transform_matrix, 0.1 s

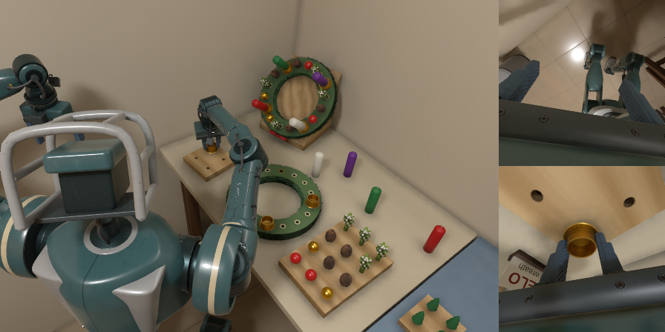R 648 -22 844, 22 10 -97, -43 90 -1, 37. L 302 286 1084, 0 0 -100, 0 -100 0, 110. Base. Camera -351 -334 1716, 72 12 -68, 19 -98 2
right matrix: -0.876 -0.429 0.221 0.648 -0.419 0.903 0.095 -0.022 -0.241 -0.009 -0.971 0.844; gripper: 0.037
left matrix: 1.000 -0.001 0.000 0.302 -0.001 -1.000 0.000 0.286 0.000 0.000 -1.000 1.084; gripper: 0.110
base: 0.000 0.000 0.000

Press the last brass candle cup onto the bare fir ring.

right matrix: -0.875 -0.429 0.222 0.648 -0.419 0.903 0.096 -0.022 -0.241 -0.009 -0.970 0.845; gripper: 0.028
